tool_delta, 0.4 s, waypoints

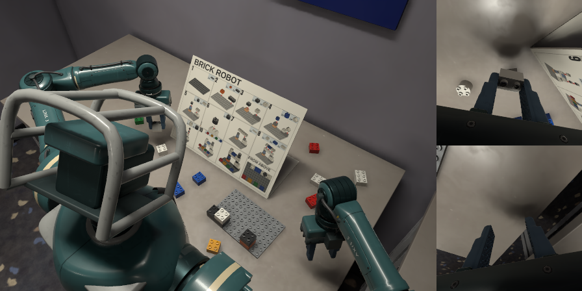R 239 773 338, 2 98 -19, 99 0 10, 46. L -218 766 786, 1 99 -15, 100 -1 -1, 31. Base. Camera 856, -1 74 67, 100 2 0

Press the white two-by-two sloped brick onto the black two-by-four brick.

R500500500 L432519507508498552490 B500500500
